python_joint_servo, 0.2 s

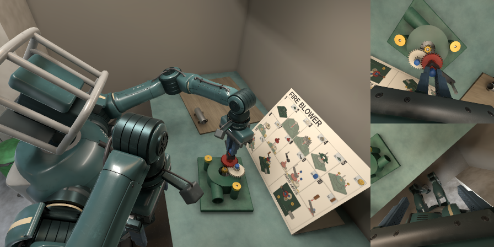R joints 151 52 -100 110 -40 112 -94, 277 -221 303, -1 0 -100, -35 -94 0, 110. L joints 107 14 -90 67 103 -101 78, 531 58 148, 1 1 -100, -40 91 0, 14. Torso joints 251. Base. Camera 319 -444 733, 7 74 -67, 100 -9 1
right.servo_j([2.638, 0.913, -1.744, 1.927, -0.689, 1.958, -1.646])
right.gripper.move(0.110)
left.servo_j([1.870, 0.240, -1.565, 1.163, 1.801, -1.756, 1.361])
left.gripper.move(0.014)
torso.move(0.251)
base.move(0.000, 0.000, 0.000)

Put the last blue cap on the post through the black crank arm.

left.servo_j([1.860, 0.245, -1.567, 1.173, 1.795, -1.747, 1.365])
left.gripper.move(0.000)
